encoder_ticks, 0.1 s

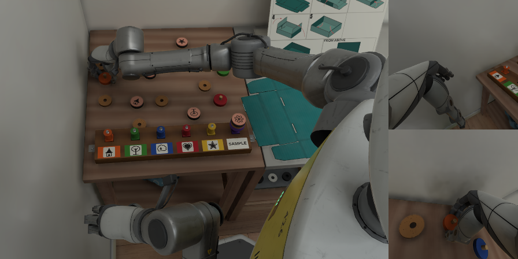R joints 37 38 -46 69 32 -46 37, 760 -338 786, 1 0 -100, 100 3 1, 40, tips 14 21 134, 25 77 135, 6 78 135, -11 44 70. L joints 2 7 -57 134 -34 -105 80, 410 46 926, 19 -29 -94, -86 -51 -2, 104, tips 9 10 133, 25 -112 135, 6 -113 135, -11 -113 131. Torso joints 792. Base. Camera 202 209 1718, 19 -48 -86, -88 -47 7
2472,2484,1527,2837,2416,1525,2472,40,14,21,134,25,77,135,6,78,135,-11,44,70,2067,2128,1405,3567,1665,856,2955,104,9,10,133,25,-112,135,6,-113,135,-11,-113,131,792,0,0,2048

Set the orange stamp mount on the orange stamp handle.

2471,2509,1523,2882,2446,1522,2435,24,15,35,132,24,70,134,6,73,134,-11,44,67,2067,2128,1404,3569,1663,855,2954,104,9,10,133,25,-112,135,6,-113,135,-11,-113,131,791,0,0,2048
